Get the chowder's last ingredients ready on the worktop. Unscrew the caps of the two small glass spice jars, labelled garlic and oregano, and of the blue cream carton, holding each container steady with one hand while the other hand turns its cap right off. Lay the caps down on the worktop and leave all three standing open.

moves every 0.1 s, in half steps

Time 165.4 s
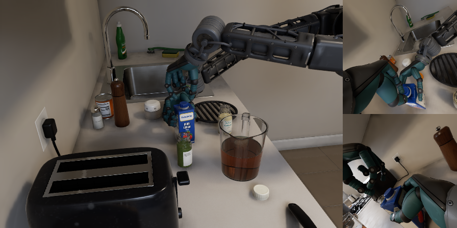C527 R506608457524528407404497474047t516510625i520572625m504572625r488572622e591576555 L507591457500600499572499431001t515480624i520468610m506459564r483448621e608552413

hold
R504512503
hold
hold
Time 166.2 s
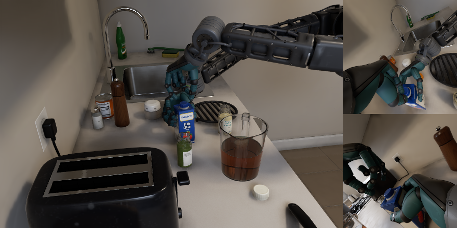C527 R506608457524528407404497474047t516510625i520572625m504572625r488572622e591576555 L507591457500600500572500431001t515480624i520468610m506459564r483448621e608553413

Li500499501
Lt500504501i500489508m500502505r501501499
Lt500513502i502468517m500499526r505509490
Lt500524500i503450516m500470554r509517470
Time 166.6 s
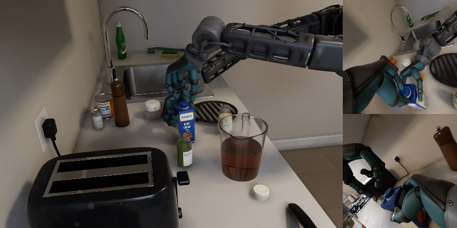C527 R506608457524528407404497474047t516510625i520572625m504572625r488572622e591576555 L507591457500600500572500431020t515489626i521446624m506462582r487454614e608553413

Lt500526498i503447507m500446552r506511457
Lm501439531r501502460
Rt498539490i501478493r500494499 Lt500509498i501480497m501461508r498496476
Lt500503499i501489497m501481500
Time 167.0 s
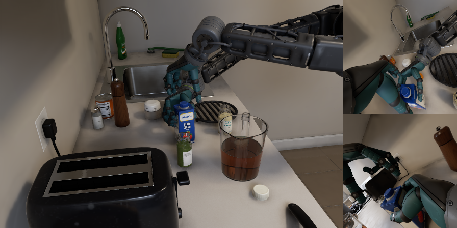C527 R506608457524528407404497474047t516510625i521572625m504572625r488572622e591576555 L507591457500600500572500431096t515511623i523400626m506398626r490461568e608553413

Li501492498
hold
hold
hold
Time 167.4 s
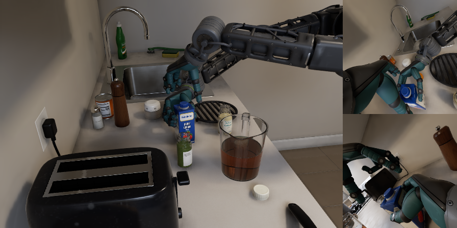C527 R506609457524528407404497474047t516510625i522572625m504572625r488572623e591575555 L507591457500600500572500431096t515512623i524394624m506394625r490460566e608553413

hold
Lt500494501i500503501m500504500
Lt500483501i500512501m500512500
Lt500484501i500514501m500512500
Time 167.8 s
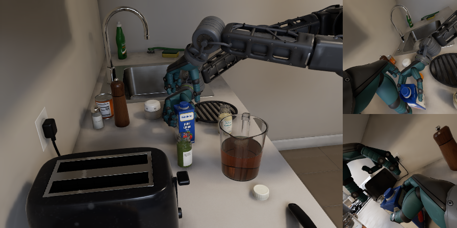C527 R506609457524528407404497474047t516510625i522572625m504572625r488572623e591575555 L507591457500600500572500431083t515501624i524403626m506402625r490460566e608553413

Lt500487500i500512500m500512500
Lt500487500i500511500m500512500
Lt500485500i500512500m500512500
Lt500487500i500511500m500512500
